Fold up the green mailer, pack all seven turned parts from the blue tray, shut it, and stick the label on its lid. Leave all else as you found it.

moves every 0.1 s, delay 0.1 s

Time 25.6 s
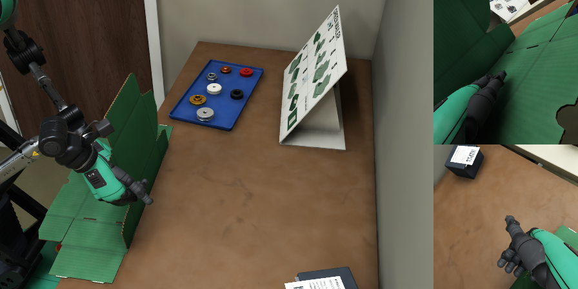C540 R462676428549553569532563429000t555604574i521557625m504557625r487558622l463559610e355672405 L424729478521596481430529565030t556396574i527357597m504346601r482355598l460379588e351680574

R540518478500501499500 Li500502502
R532520473 Lm501512512r500501501
R520516464 Lm500513512r500502502
R509512457 L497505502
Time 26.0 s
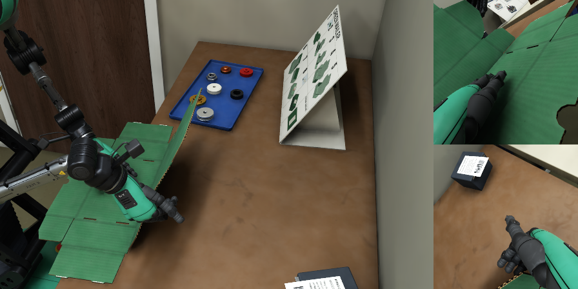C540 R477683419550552569533563429000t555604574i521557625m504557625r487558622l462558610e363668405 L425729478521596481430529565029t556396574i527357597m505346601r483355598l460379588e351680574

R503509452 L497497502m500513513r500502502
R496506457496498501500 L496489503
R485501471487492503500 L494484505503498504500i500499500r500500499
R475497485479486505500 L488484511503495504500i500498498m501509508r500498498
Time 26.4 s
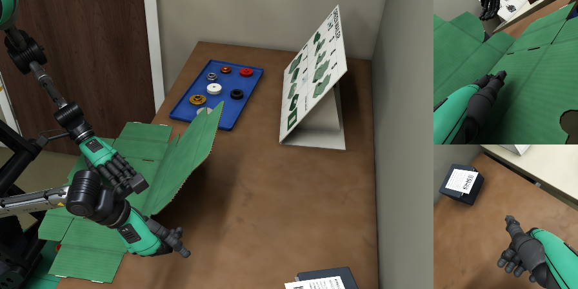C540 R477686401548555568534560428000t555604574i521557625m504557625r487558622l462558610e362665399 L424726479519597482429526566025t556396574i527358599m504353609r483357600l460379588e351680575

R470496492475483507500 L479487520503491504500m500506505
R469496493475483507500e484492478 L472490527503488504500m500494495
R469497493475483507500 L468493530504487504500m500491492e463489513
R470497492475483507500 L472494527504488504500m500491491
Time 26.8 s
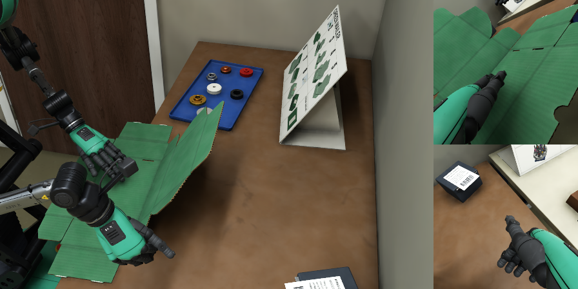C540 R464685397528580553547537420000t555604574i521557625m504557625r487558622l462558610e355662390 L415721487516598488420520556025t555396574i527356597m505356611r483355597l460379588e339677579

R470497493476483507500 L484497516m500493492
R470498494476483507500 L495499506501497501500
R471498494476482507500
R473499495477481506500 Ll500498497
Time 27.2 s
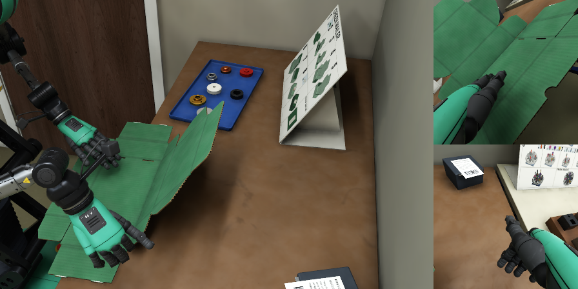C540 R451685393510596526564514424000t555604574i521557625m504557625r487558622l462558610e348658383 L409720493514599492414516549029t555396574i527356597m505347602r483355597l460379587e334675581

R476500497481480505500
R482501501486477503500
R489501504492474502500
R494502506497471501500
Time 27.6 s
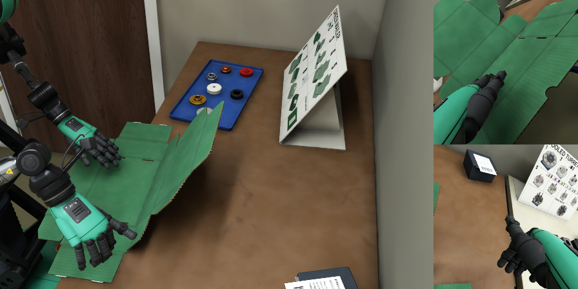C540 R442685391501600502584500445000t555604574i521557625m504557625r487558622l462558610e340654377 L409720493514599492414516549029t555396574i527356597m505347602r483355597l461379588e334675581

R497503507499470500500
R498503509501470500500
R498502509501470500500
R499502509501469500500
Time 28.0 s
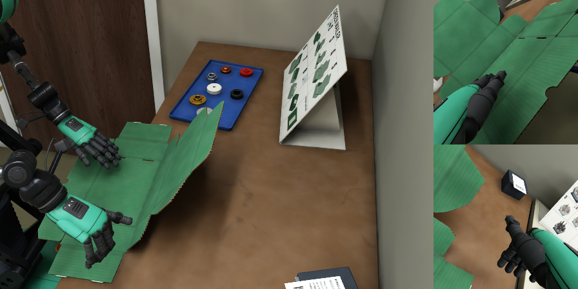C540 R440686394499600500599501485000t555604574i521557625m504557625r487558622l462558610e336650374 L409720493514599492414516549029t555396574i527356597m505347602r483355597l461379588e334675581

R499502508501469499500
R500502507502474499500
R500501504501485500500
R500500502501495500500
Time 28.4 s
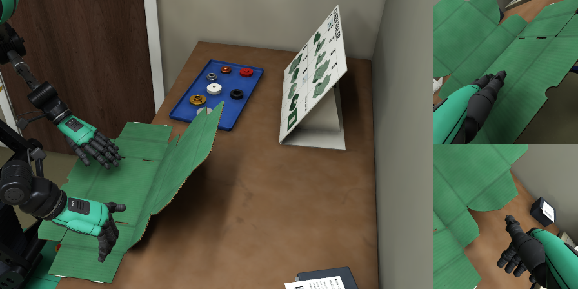C540 R440687397500600500597500524000t555604574i521557625m504557625r487558622l462558610e335649373 L409720493514599492414516549029t555396574i527356597m505347602r483355597l461379588e334675581

hold
hold
Rt502499501i500502501
Rt520485507i500518502m500509502r500503501
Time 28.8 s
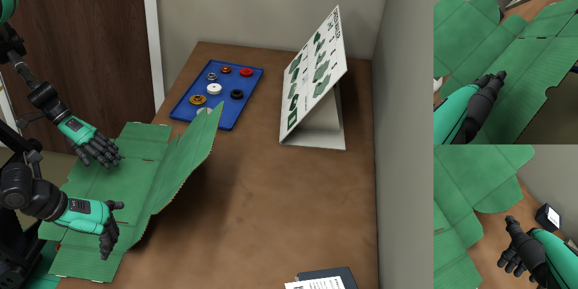C540 R440687398500600500597500525000t556603574i521558626m504557625r487558622l462558610e335649372 L409720493514599492414516549029t555396574i527356597m505347602r483355597l461379588e334675581

Rt530454522i501544497m499533501r500516502l498509501
Rt515421536i500560486m500557492r499546497l498529499
Rt475401533i499550481m500557483r500560487l503552486
Rt436407512m501536485r501551482l508550478
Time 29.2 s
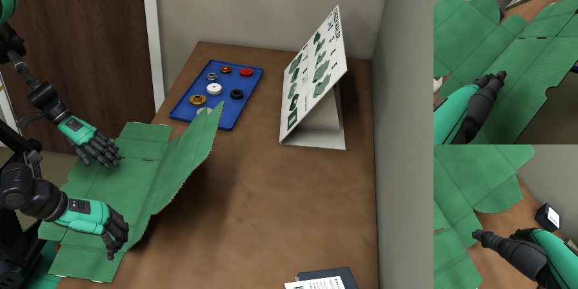C540 R440687398500600500597500525073t576526612i521618615m503612620r486602620l460589608e335649372 L409720493514599492414516549029t555396574i527356597m505347602r483355597l461379588e334675581

Rt441442498i500512491r501526487l506533479
Rt467469489m500508495r501511493l506512489
Rt492488492m500505496r500505496l503507492
Rt497495495
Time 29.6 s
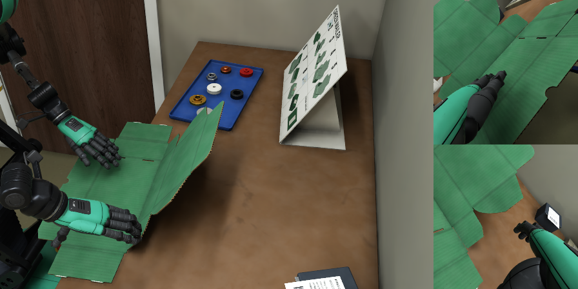C540 R440687398500600500597500525096t519465610i521630607m504630609r488630606l469622587e335649372 L409720493514599492414516549029t555396574i527356597m505347602r483355597l461379588e334675581

Rt497499497l500503497
Rl500501499
Rt498500499 B494500499
B480500499
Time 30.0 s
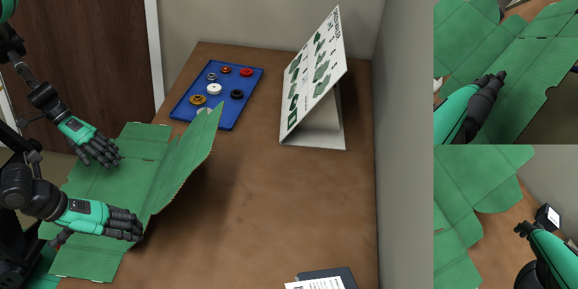C540 R440687397500600500597500525096t516464607i521630607m504631608r487631604l469625583e335649373 L409720493513599492414515549029t555396574i527356597m505347602r483355597l461379588e333675581

L498499500 B465501498
B457501498
B461500497
B474500499
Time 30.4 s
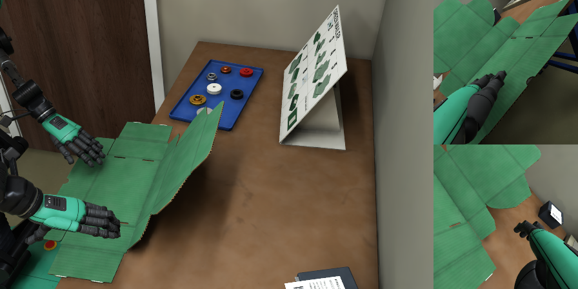C540 R423686401501600500597499525096t515464606i521630607m504631608r487631604l469625583e319649376 L392720497514599492415516550029t555396574i527356597m505347602r483355597l461379588e319675584

hold
hold
hold
R500499500
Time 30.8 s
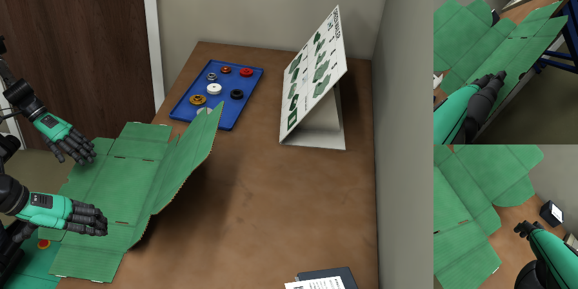C540 R423688401500600500597500525096t515464606i521630607m504631608r487631604l469625583e317649377 L392721497513599492415515550029t555396574i527356597m505347602r483355597l461379588e317675585

hold
hold
hold
hold
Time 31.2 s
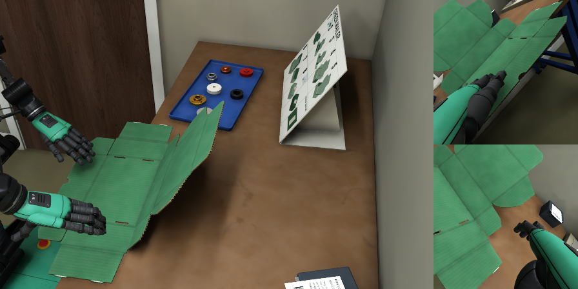C540 R421687401500600500597500525096t515464606i521630607m504631608r487631604l469625583e317649377 L391720497514599492415516550029t555396574i527356597m505347602r483355597l461379588e317675585

hold
hold
R505504517500489500500t500502502i500497502m500498502r500497502l501498503 L475503500
R511509534500477500500t500508507i500492507m500492507r500492507l502493508 L453508500500499500500
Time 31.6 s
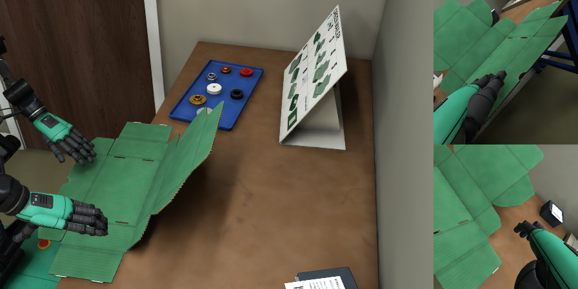C540 R422688403500600500596500529096t515464606i521630607m504630608r487630605l469625584e318650378 L388720497514599492415516550029t555396574i527356597m505347602r483355597l461379588e315674585

R514512543500471500500t500512510i500488510m500488510r500488510l502490511 L447516497
R514511542500471499500t500510508i500489509m500488509r500489509l502490510 L459522494501499501500
R515512542500471500500t500508505i500488508m500487508r500488508l501489509 L479529490502500502500
R515512541501471500500t500505503i500488508m500487508r500488508l500489508 L499530488502500504500
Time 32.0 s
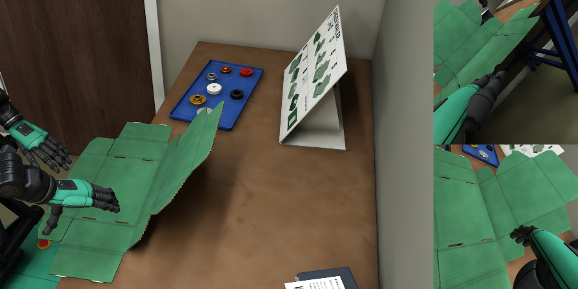C540 R428693420500600500576500565096t515476617i521616618m504616620r487616616l472612597e331655385 L371729495512599493414514549029t555396574i527356597m505347602r483355597l461379588e301671583

R515514541501471500500t500504502i500488506m500488505r500488506l500490507 L518518488502500504500
R515518540500472499500t500504502i500487505m500488503r500487503l500491506 L527504489502500503500
R514525539500473499500t500506503i500489502m500489501r500487501l501492504 L521497494501500502500
R512531535500475499500t500508504i500492501m500495500r500495500l501494503 L508498498
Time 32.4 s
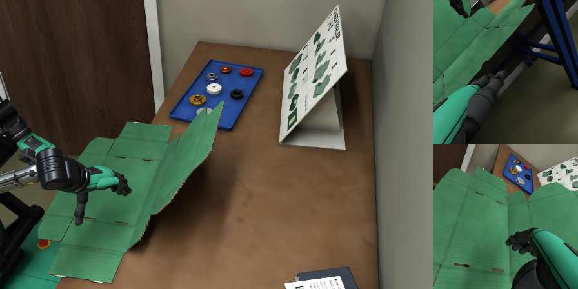C540 R434701437500600500544500590096t515483620i521599625m504600626r487599622l472599605e346657396 L379733491508600496413509549029t555396574i527356597m505347602r483355597l461379588e308677576

R508534526500481500500t500509504i500495500m500495500r500496500l500498501
R505533516500488500500t500510503r500497500l500499501
R503528507500494499500t500510502l500499501
R501523502
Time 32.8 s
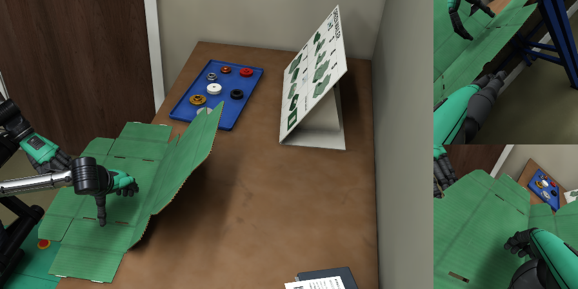C540 R437714445500600500525500597085t515495625i521595625m504595625r488595622l472597606e353659407 L379733491508600496413509549029t555396574i527356597m505347602r483355597l461379588e309677577

R500518500t500504500
R498516499t500504500i500497500m500499500 L500500500
R498516498t500511502i500494501m500498501
Rt501516502i500492501m500497501
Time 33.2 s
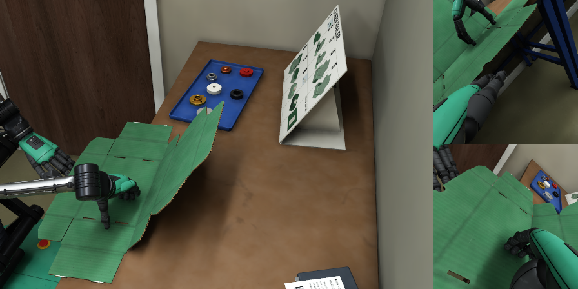C540 R437716446502600501525499597082t515496624i521594625m504593624r488595622l472596607e353659408 L379733491508600496413509549029t555396574i527356597m505347602r483355597l461379588e309677576

Rt501513502i500494501m500499501
Rt501514501
Rt500515501i500493501m499498501
hold
L503500499
Rt500513501i500494500 L504500499
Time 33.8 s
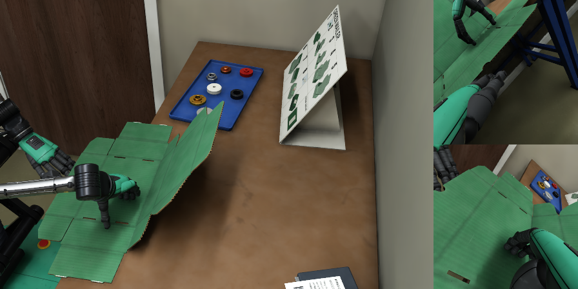C540 R437716445502600501525498597082t515496624i521594626m504593624r488595622l472596607e353659408 L379733491508600496413509549029t555396574i527356597m505347602r483355597l461379588e309677576

Rm500499501
Rt500511501i500495500
Rt500510501i500496501
R498516497t500508501i500497501m499500501
R498515497t500506501i500498500m499501501 L502494500e503500503
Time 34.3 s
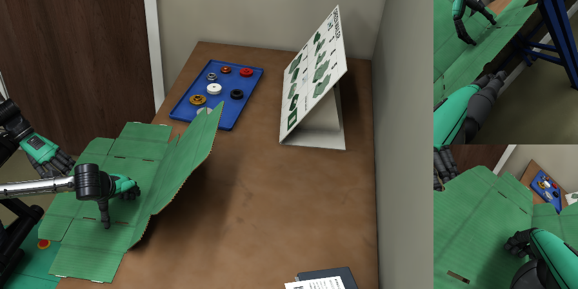C540 R437716446502600501525498597082t515496624i521594625m505593624r488595622l472596607e353659408 L379733491508600496413509549029t555396574i527356597m505347602r483355597l461379588e309677576

R498512498t500505501i500499500 L503482500e503499504
R498511498t500504501 L505472499e503500502
L506468498m499501501e504501500
L510469497
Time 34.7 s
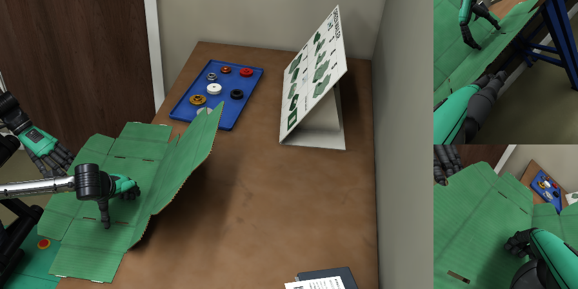C540 R437716446501600501525499597082t515496624i521594625m504593624r488595622l472596607e353659408 L380724491507600496413508549029t555396574i527356597m505348603r483357600l461379588e310677577

Rm500501501 L516470496r499498497
Rt501505500 L522474496
Ri500498500 L527479495r499496495
Rt500506501 L530486494m500498499r499496495
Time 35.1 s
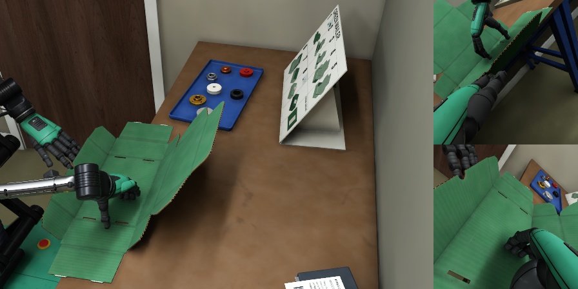C540 R438716445502600501525499597082t515497624i521594625m504593624r488595622l472596607e353659408 L387714490507600496413508549028t555396574i527356597m504350605r482359601l461379588e316680574

R498511498t500505501 L533492493r500494493
Rt500504501i500499501 L533499494m501495495r500493493
L530505495m500496495r500494494
L525508496m500495494
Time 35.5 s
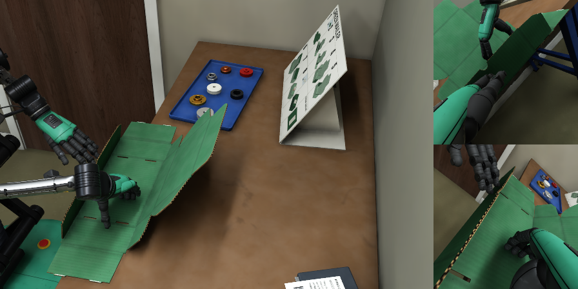C540 R438716445502600501525499597081t515497624i521594626m503594624r488595622l472596607e353659408 L399713488508600496413509549027t555396574i527356597m505352607r482352594l461379588e325683569

Rt500503500 L519508497r500502502
Rt500504501i500499500 L512506498m499492491r501503503
Rt500505501i500498500 L506504499m498493492r500503503
L493500501r500501501
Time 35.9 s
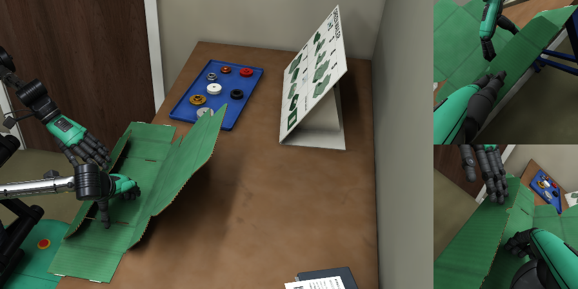C540 R438716445502600501525499597081t515497624i521594626m503594624r488595622l472596607e353659408 L403715487508600495414510549031t555396574i527356597m505344599r482355597l461379588e328684568

L473493504
Rt500506501m501499501 L461494510m498500500
L460504517500499500500m499501502
L471513528499498499500m499502502
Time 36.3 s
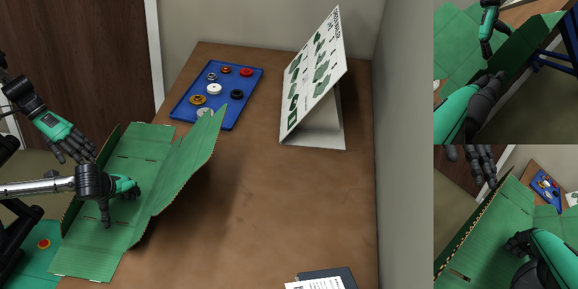C540 R438716445502600501525499597081t515497625i521594625m503594624r488595622l472596607e353659408 L390713491509599495413510549032t555396574i527356597m504342597r482355597l461379588e317680574

L484516540499496498500m500503503e475472542
Rt500507500i500497500 L497513548499495498500m501503503
Rt500507501 L505508550500494499500m501502503
L509504551500494500500
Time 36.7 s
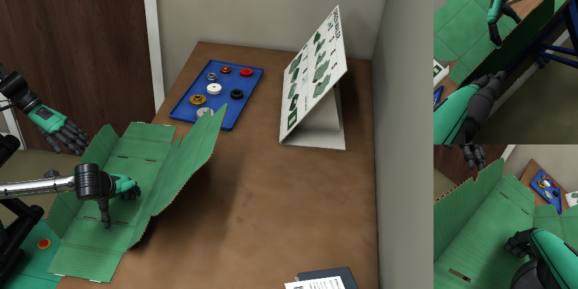C540 R438716445502600501525499597081t515497624i521594625m503593624r488595622l472596607e353659408 L387718509512599494411514543030t555396574i527356597m504346601r482355597l461379587e309669591

Rt500506501i500498501 L510502551501494501500
Rt500505500i500499500m501500501 L514501548501494501500
Rt500504500 L520499541501494502500
Ri500499500 L529496531502495503500
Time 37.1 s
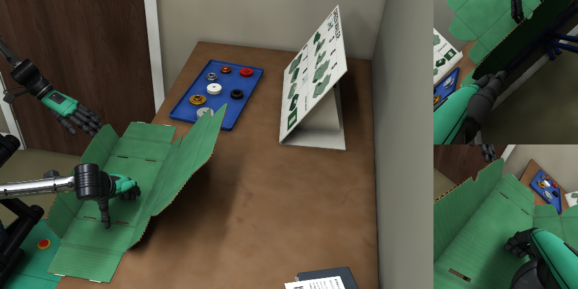C540 R438716445502600501525499597081t515497624i521594625m503594624r488595622l472596607e353659408 L392718528512599495407513535030t555396574i527356597m504346602r482355597l461379587e309657602

L538492520502496503500
Rt500504501 L546488510502496503500e543508505
Rt500503501 L549485503502497504500
Ri501500500 L550482500502498504500
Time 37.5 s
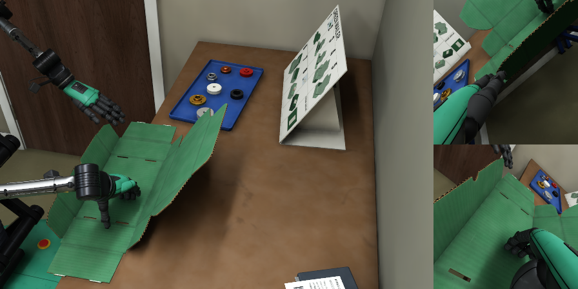C540 R438716445502600501525499597081t515497624i521593625m503593624r488595622l472596607e353659408 L409714534507600498405507531030t555396574i527356597m504346602r482355597l461379587e325660605

L550479498501498503500
Rm500501501 L548476497501498502500
Rt499502500 L547474496500498502500
L547473496500498502500
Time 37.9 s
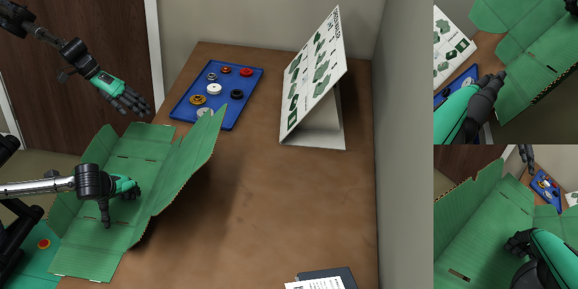C540 R438716445502600501525499597081t515497624i521593625m504593624r488595622l472596607e353659408 L428705533503600500404503528030t555396574i527356597m504346602r482355597l461379587e343664600

L547473495500499502500
L537478497501499501500
L520488498
hold
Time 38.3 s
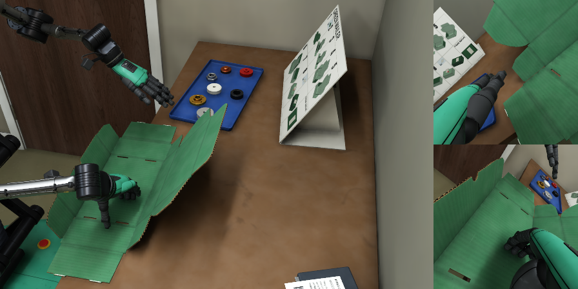C540 R438716445502600501525499597082t515497624i521593625m504593624r488595622l472596607e353659408 L442696532500600500404500527030t555396574i527356597m504346602r482355597l461379587e356665594

hold
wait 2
L501501499
L501502499
hold
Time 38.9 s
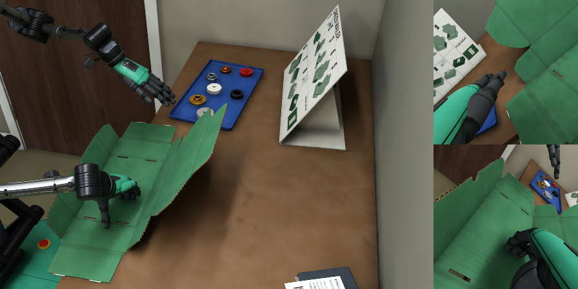C540 R438716445502600501525499597082t515497624i521594625m503593624r488595622l472596607e353659408 L442696532501600500404501527030t555396574i527356597m504346602r482355597l461379587e356665594

L501501500
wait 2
Lt504502501i500501501l500499498
Lt524521509i498504504m500502501r501501501
Lt529554525i496508507m500511505r502503503l501498498
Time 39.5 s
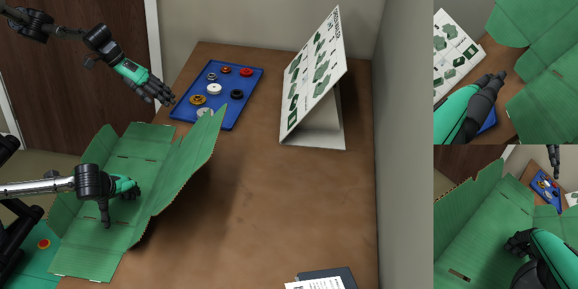C540 R438716445502600501525499597082t515497624i521593625m503593624r488595622l472596607e353659408 L442696532501600500404501527031t558397575i527357597m504346602r482355597l461379588e356665594

Lt508585538i495508507m500516506r504509506l504496496
Lt465600531i496509506m500515503r504509505l507496495
Lt435587509m500512501r503509503l507497497
Lt446553494
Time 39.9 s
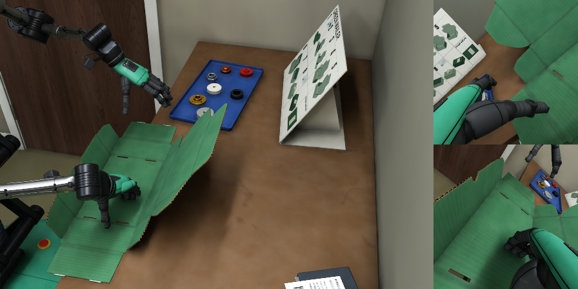C540 R438716445502600501525499597082t515497624i521594625m503593624r488595622l472596607e353659408 L442696532501600500404501527096t559497618i521368606m504365608r487365604l467376585e356665594

Lt470525488i500501500r501503500
Lt490510493r500501500
hold
L499500499499499501500t499498500i500503503m500503503r500503503l501502502
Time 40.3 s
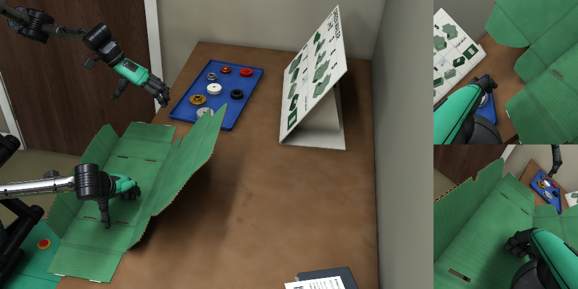C540 R438716445502600501525499597082t515497624i521594625m503593624r488595622l472596607e353659408 L442696532501600500404501527096t516536608i521370607m504370609r488369604l469375583e356665594

L485499496498497501500t499492506i500509507m500509507r500508507l502506508
L470498493496495501500t499488509i500512510m500513510r500512510l502509510
L466503492496495501500i500512509m500513509r500512509
L473511491496496502500t500493505i500512508m500512508r500512508l501509508
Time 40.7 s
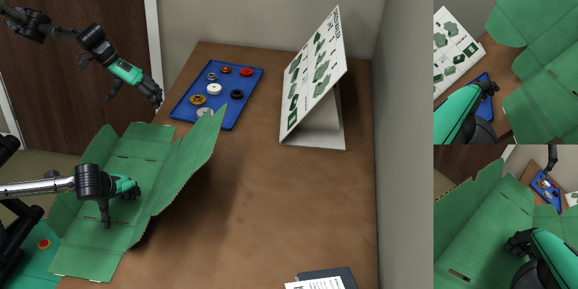C540 R438716445502600501525499597082t515497624i521594625m503593624r488595622l472596607e353659408 L434695530500600496402501522096t515527614i521380615m504380617r488379613l471383592e349665597

L484522488t500495503i500513508m500512507r500512507l501510508
L492529485499499501500t500496502i500512506m500512504r500512505l501511508
L495526477t500496502i500513504m499512502r500511503l500510506
L496518469t500494503i500511501m499511500r500510501l500510506
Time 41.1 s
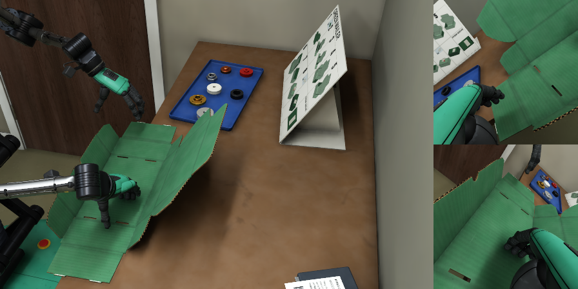C540 R438716445502600501525499597082t515497624i521594625m503593624r488595622l472596607e353659408 L427704525499600493402500519096t515520619i521396624m504396625r488394621l472395602e345670593

L503510467501500500500t500492504i500506500m500505500r500506500
L512506469502500500500t500492504i500503500m500504500r500505500
L524502474503500499500t500490503r500504500l500502501
L531501476503500499500t500490502
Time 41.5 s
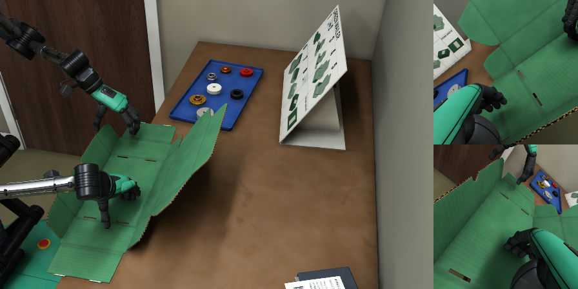C540 R438716445502600501525499597082t515497624i521594625m503593624r488595622l472596607e353659408 L429708512499600495402500519092t515512623i521405625m504404625r488403621l472403606e352675582

L530501473503500499500t501499500i500502500r500504500l500504502
L524501466503500499500t501493502i500507501m500503500r500505500l501505502
L513500462t501484503i500511501m500505500
L503500461501500499500t502481503i500510501m500505500l500502501
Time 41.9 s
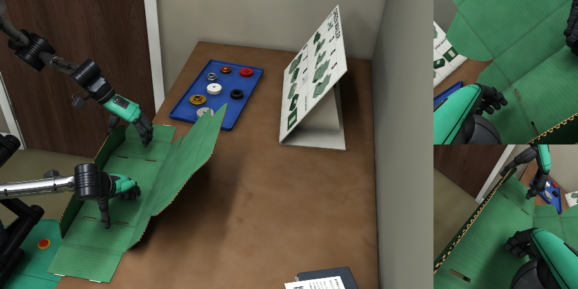C540 R438716445502600501525498597081t515497624i521594625m503593624r488595622l472596607e353659408 L440708501500600499402500519084t512508624i521410626m504407625r488409621l472407608e362677568

Rm501501501 L492501466t505479504i500510500m500508500r500503500l500502501
L485501473t507482503i500506499r500507500l500506501
L480501481500500500500t505502498i500488499m500494500r500495500l500495498
Ri499500500 L479501485t505507497e494504496
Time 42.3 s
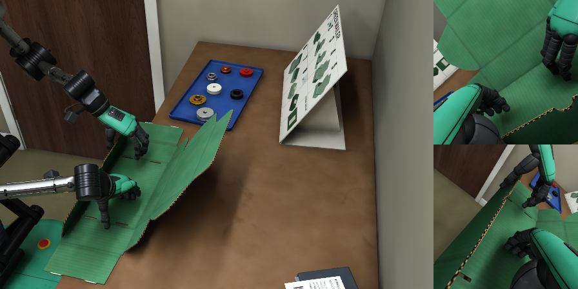C540 R438716445502600501525498597082t515496624i522594625m503593624r488595622l472596607e353659408 L436708489501600500402501519060t512493627i521421626m504415625r488414622l473413609e362679561

L483501489t504509496e495502498
L489501494t502506498e497501499
L498501499
L507501505
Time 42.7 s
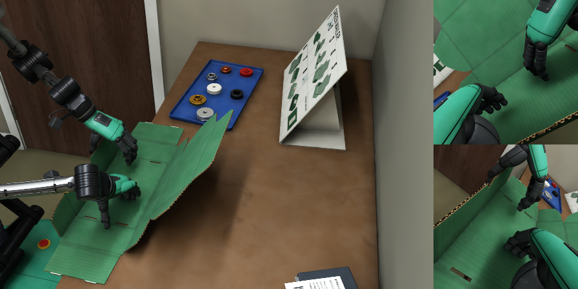C540 R438716445502600501525499597082t515496624i521594625m503593624r488595622l472596607e353659408 L429708485501600500402501519082t517503623i521406626m504406625r488406622l472404607e360680560

L519501512t499499501
L527501520
L530501529499500501500t498497501
L528501536497500501500
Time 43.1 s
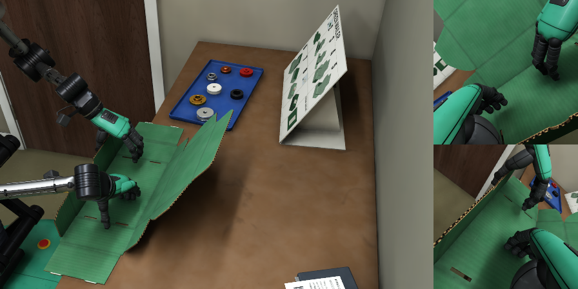C540 R438716445502600501525499597082t515496624i521594625m503593624r488595622l472596607e353659408 L436708491500600500402500519082t516503624i521406626m504406625r488406621l472404607e363678564

L523500547495500501500t498497500
L519501555494500501500t497495501
L519501557493500501500t497495501
L522501552492501502500t498495501
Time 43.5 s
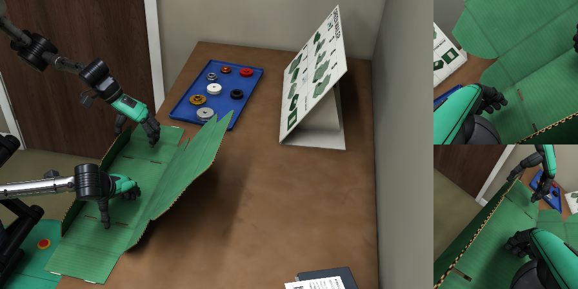C540 R438716445502600501525499597082t515496624i521594625m503593624r488595622l472596607e353659408 L445708510499600493402500520082t515503624i521406626m504406625r488406621l472404607e360674578

L533501537493503502500t499496500
L545501522494506502500
L554501508495507501500t501501500
L555501499496507501500t501502500
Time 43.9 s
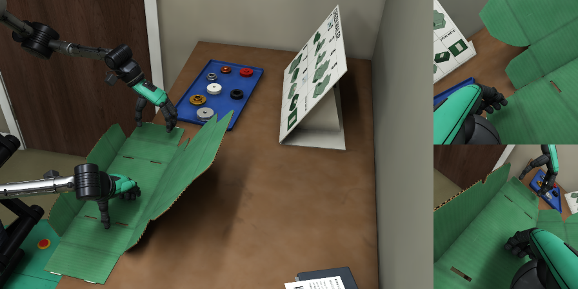C540 R438716445502600501525499597082t515496624i521594625m503593624r488595622l472596607e353659408 L459708523495599484403499526077t514498624i521406626m504406625r488406621l472404607e368669579

L539501485497506500500t501502500
L520501474498504500500
L501501467
L490500467501499499500
